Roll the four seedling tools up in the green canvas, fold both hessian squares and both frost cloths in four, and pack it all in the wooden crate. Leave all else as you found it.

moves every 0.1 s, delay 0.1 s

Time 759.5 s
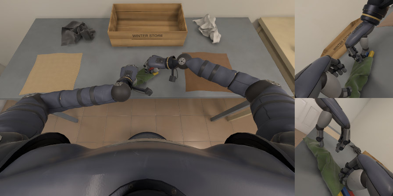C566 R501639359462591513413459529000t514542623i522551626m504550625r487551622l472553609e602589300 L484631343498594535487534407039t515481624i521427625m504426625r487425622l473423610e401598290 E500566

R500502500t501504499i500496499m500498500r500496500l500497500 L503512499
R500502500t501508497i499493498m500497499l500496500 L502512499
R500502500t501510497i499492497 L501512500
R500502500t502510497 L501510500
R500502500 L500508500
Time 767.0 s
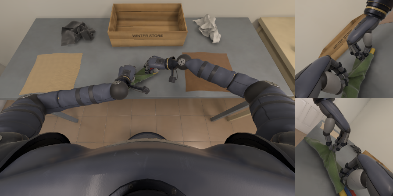C566 R501640360461591513413459529000t515545623i522551626m504549625r487547622l472549609e601590299 L480634347498594535487534407000t516457622i521443624m504443624r487446622l473444609e398597289 E500566

L495499505
L494499505
L494498505
L495498505
L496499504
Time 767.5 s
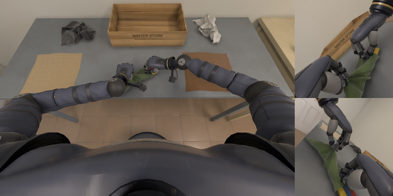C566 R501640360461591513413459529000t515545623i522552626m504549625r487547622l472549609e601590299 L477633350498594535487534407000t516457622i521443624m504443624r487446622l473444609e396595289 E500566

L496499504
R501502499 L496499503
L497500502
hold
hold
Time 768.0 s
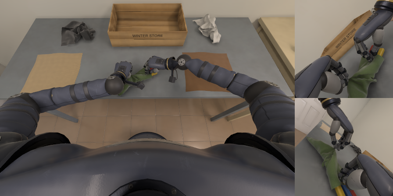C566 R501640360461591513413459529000t515545623i522552626m504550625r487547622l472549609e602590299 L475632351498594535487534407000t516456621i521444624m504443624r487446622l473444609e395594289 E500566

Lm500501500
Lt499504503i500500501m500503501r500505500l500504500
Lm500503501r500503500l500503500
Lt499502502i500501501m500504500
Lt500498501i500503501m500504500
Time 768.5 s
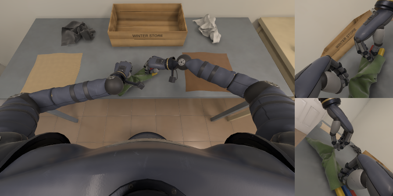C566 R501640359461591513413459529000t515545623i522552626m504550625r487547622l472549609e601590299 L475632351498594535487534407000t515459624i521444625m504446625r487449622l473447609e395594289 E500566

Lt500497500i500504500m500505500r500504500l500504500
Lt500496500i500506500m500505500
Lt500495500i500506499m500504500
Li500506499
Lt500498499i499502499m500498499r500496500l500496500
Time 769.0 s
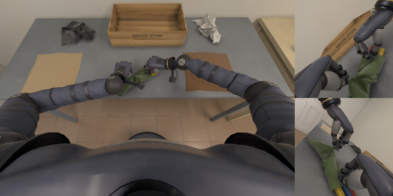C566 R501640359461591513413459529000t515545623i522552626m504550625r487547622l472549609e602590299 L476632351498594535487534407000t515458626i522448626m504451626r487453622l473451609e395594289 E500566

Ll500496500
hold
Lt501488497i500506498m500505499r500503500l500503500
Lt502483495i500507497m500507498
Lt502482495i499508497
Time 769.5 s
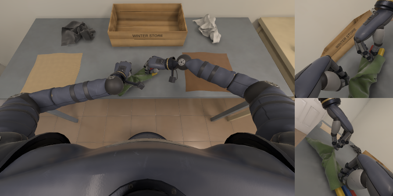C566 R501640359461591513413459529000t515545623i522552626m504550625r487547622l472549609e602590299 L476632351498594535487534407000t514459625i521451625m504451625r487451622l472449609e395594289 E500566

Lm501505498
hold
Lt501500499i500500499m501498500r500496500l500496500
Lt501500499i501499500
hold
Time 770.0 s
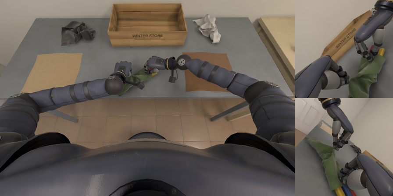C566 R501640359461591513413459529000t515545623i522552626m504550625r487547622l472549609e602590299 L476632351498594535487534407000t514459625i521450625m504450626r487450621l473448609e395594289 E500566

L499499501t501498499m500499500
R502499501499501499500t501503499i499495498m500500499r500502500l500503500 L495496502498502500500t501501499i501491502m500496500r500496500l500497500
R503495501499503498500t501496501i499501499m500504500r500507500l499506500 L489493503497505499500i501492502r500497500
R504491502499505497500t500490501i500507499m500509500r500508500l500509500 L484490504496507498500t501510499i500487501m500488500r500492500l499490500e478477496
R505489502498507496500t500493501i500505499m500506500r500508500 L481488505496507497500t500503500i500495500m500496500r500496500l500496500e476474494
